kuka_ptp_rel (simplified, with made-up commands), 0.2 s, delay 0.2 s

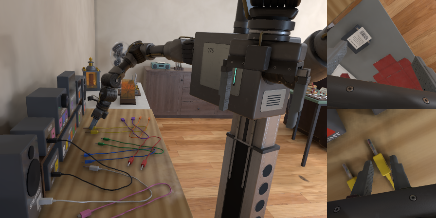R joints 78 76 -117 97 -35 -27 -42, 450 -613 20, 36 -25 -90, -57 -82 0, 29. L joints 152 50 -132 117 -84 36 165, 414 397 414, 0 0 -100, -34 94 0, 110. Torso joints 782. Base. Camera 768 669 534, -49 -82 -29, -86 50 6

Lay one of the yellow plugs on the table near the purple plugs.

R: PTP_REL {A1 -0.02, A2 -0.16, A3 -0.04, A4 -0.03, A5 -0.11, A6 -0.28, A7 0.08}
L: PTP_REL {A1 -0.05, A2 -0.04, A3 -0.01, A4 -0.07, A5 0.01, A6 0.00, A7 -0.04}
